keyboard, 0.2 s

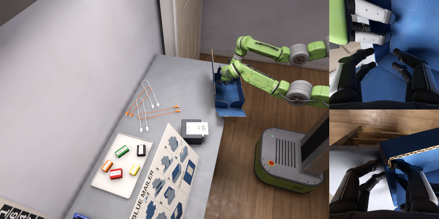R 339 1009 1017, -25 96 -13, -22 -19 -96, 7, tips 18 -10 143, 18 13 143, -18 19 145, -18 -2 145. L 276 951 975, -12 78 62, -11 61 -79, 40, tips 18 27 147, 18 -29 147, -18 -27 147, -18 27 147. Base. Camera 1036, -7 79 61, 100 9 0

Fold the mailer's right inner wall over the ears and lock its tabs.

R> x7 L> a3 r17 s33 k3 j1 x17 thumb 0 -8 -3 index 0 16 -3 middle 0 10 -3 ring 0 -10 -3
